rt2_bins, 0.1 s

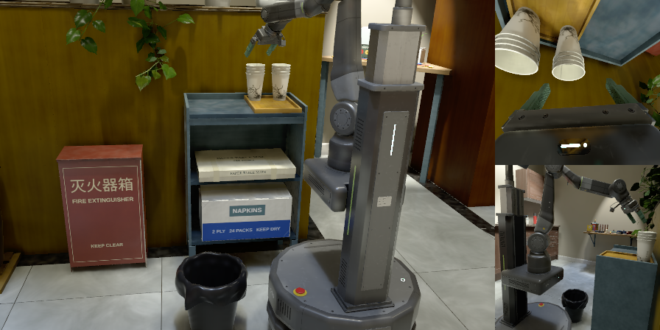R 601 206 991, 58 27 -77, -42 91 0, 110. Base. Camera -1381 715 1229, 91 -22 -35, -22 -97 3

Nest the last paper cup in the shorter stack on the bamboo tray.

0 112 129 134 128 128 128 0 128 128 128
